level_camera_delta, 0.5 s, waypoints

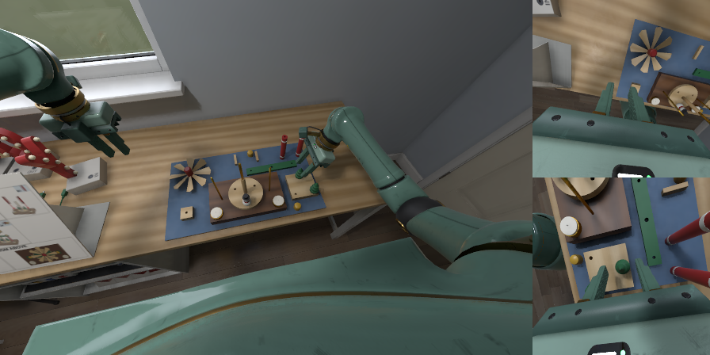R 128 522 361, -41 91 -10, -21 1 98, 49. L -381 350 295, 0 100 0, 98 0 21, 26. Base. Camera 610, 0 85 52, 100 0 0

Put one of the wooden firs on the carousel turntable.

R499514498501500500500 L500500500
